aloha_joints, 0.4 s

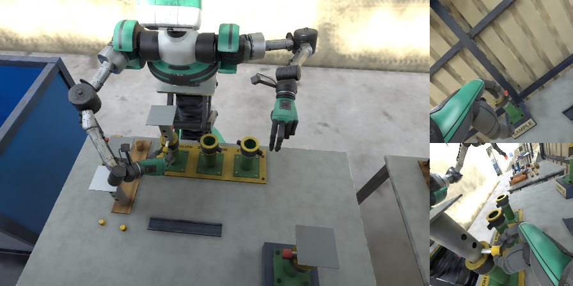R joints 89 25 -97 63 -29 89 149, 428 -25 197, -87 6 -48, 10 99 -7, 14, tips 15 32 124, 24 62 126, 7 60 125, -11 43 56, -22 42 51. L joints 98 106 -71 129 75 -42 28, 487 373 393, 48 -5 -88, -87 8 -48, 66, tips 15 -6 124, 24 -88 125, 6 -88 125, -10 -40 66, -22 -39 59. Torso joints 209. Base. Camera 996 237 1074, -58 -6 -81, -9 100 -1
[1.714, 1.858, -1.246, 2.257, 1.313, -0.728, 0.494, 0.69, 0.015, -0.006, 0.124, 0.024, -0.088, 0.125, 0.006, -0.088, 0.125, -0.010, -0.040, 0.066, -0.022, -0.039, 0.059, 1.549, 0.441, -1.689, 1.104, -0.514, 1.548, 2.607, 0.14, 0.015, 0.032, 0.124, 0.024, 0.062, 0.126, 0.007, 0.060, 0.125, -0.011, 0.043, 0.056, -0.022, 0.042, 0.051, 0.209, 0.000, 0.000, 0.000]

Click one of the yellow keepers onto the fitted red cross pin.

[1.714, 1.858, -1.246, 2.257, 1.313, -0.728, 0.494, 0.70, 0.015, -0.006, 0.125, 0.024, -0.088, 0.126, 0.006, -0.088, 0.125, -0.010, -0.040, 0.066, -0.021, -0.039, 0.060, 1.548, 0.483, -1.691, 1.189, -0.519, 1.506, 2.624, 0.00, 0.017, 0.045, 0.120, 0.022, 0.053, 0.123, 0.006, 0.056, 0.123, -0.010, 0.043, 0.056, -0.021, 0.041, 0.051, 0.209, 0.000, 0.000, 0.000]
